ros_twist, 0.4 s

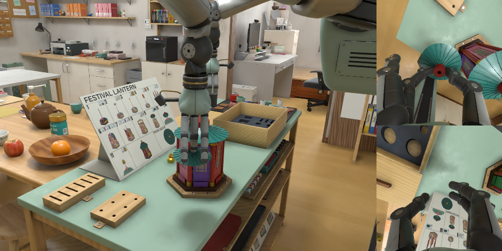R 561 -324 1019, -1 0 -100, -47 88 1, 40, tips 0 -30 145, 23 28 146, 0 28 147, -23 99 132. L 394 147 1007, 0 1 -100, 47 -88 -1, 17, tips 0 18 144, 23 -83 143, 0 -16 147, -23 -89 140. Base. Camera 78 792 1310, 43 -84 -33, -89 -46 1

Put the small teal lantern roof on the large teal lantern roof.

right_twist: {linear: {x: -0.001, y: -0.002, z: 0.000}, angular: {x: 0.00, y: 0.00, z: 0.00}}
right_gripper: {position: 0.040}
right_thumb: {thumb_x: 0.000, thumb_y: 0.000, thumb_z: 0.000}
right_index: {index_x: 0.000, index_y: 0.000, index_z: 0.000}
right_middle: {middle_x: 0.000, middle_y: 0.000, middle_z: 0.000}
right_ring: {ring_x: 0.000, ring_y: 0.000, ring_z: 0.000}
left_twist: {linear: {x: -0.016, y: -0.185, z: 0.193}, angular: {x: -0.01, y: -0.01, z: 0.00}}
left_gripper: {position: 0.002}
left_thumb: {thumb_x: 0.000, thumb_y: 0.000, thumb_z: 0.000}
left_index: {index_x: 0.000, index_y: 0.000, index_z: 0.000}
left_middle: {middle_x: 0.000, middle_y: 0.000, middle_z: 0.000}
left_ring: {ring_x: 0.000, ring_y: 0.000, ring_z: 0.000}
cmd_vel: {linear: {x: 0.000, y: 0.000}, angular: {z: 0.000}}
